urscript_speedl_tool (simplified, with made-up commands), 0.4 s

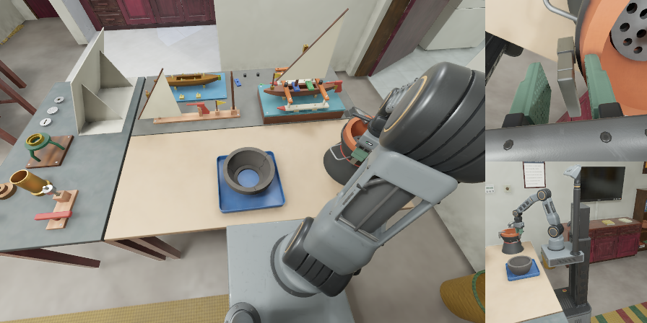R 381 524 375, 0 100 0, 70 0 71, 36. Base. Head -5 57. Camera 739, -1 84 54, 100 1 0

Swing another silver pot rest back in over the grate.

speedl(in_tool([0.000, 0.000, 0.000, 0.00, 0.00, 0.00]), a=5)
rq_move(255)
set_base([0.000, 0.000, 0.000])
set_head([0.00, 0.00])
